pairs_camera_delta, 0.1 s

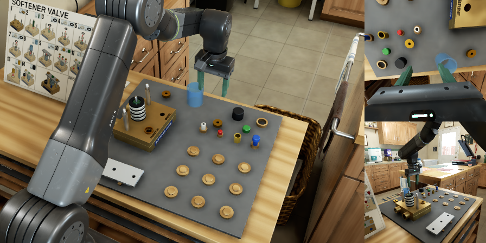R 95 -102 1160, 1 71 70, -90 -31 32, 68. Base. Camera 1677, -1 -71 -71

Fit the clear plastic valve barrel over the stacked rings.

position x=-3 y=-4 z=-1
